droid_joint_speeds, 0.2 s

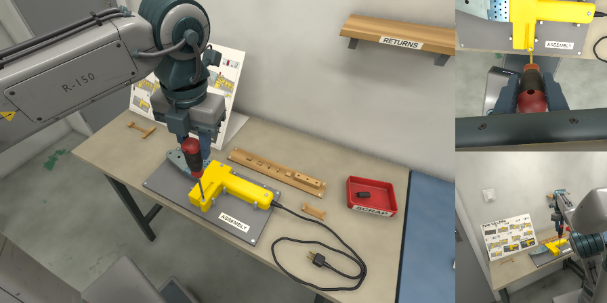R joints 71 -24 57 95 20 99 146, 379 71 227, -1 0 -100, 35 -94 -1, 31. Torso joints 253. Camera 192 -193 567, 49 46 -74, 67 -74 -3

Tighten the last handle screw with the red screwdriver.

[-0.73, 0.34, -0.25, 0.01, -0.32, -0.14, -1.67, 0.80, 0.002]
